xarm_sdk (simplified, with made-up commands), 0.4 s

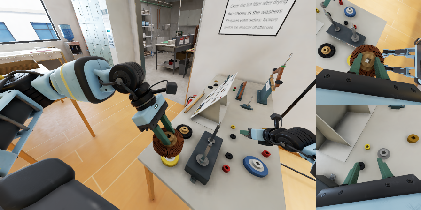R 731 -265 862, 68 22 -70, 31 -95 0, 51. L 398 89 1049, -1 -57 -82, -100 1 0, 35. Base. Camera 195 35 1323, 73 32 -60, 40 -92 0
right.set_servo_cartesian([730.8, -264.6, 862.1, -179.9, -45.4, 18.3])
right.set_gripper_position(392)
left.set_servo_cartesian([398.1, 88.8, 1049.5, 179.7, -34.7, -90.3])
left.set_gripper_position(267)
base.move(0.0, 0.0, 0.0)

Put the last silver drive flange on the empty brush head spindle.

right.set_servo_cartesian([799.4, -302.5, 850.3, -180.2, -48.1, 7.5])
left.set_servo_cartesian([398.1, 88.9, 1049.7, 179.7, -34.8, -90.3])
left.set_gripper_position(180)
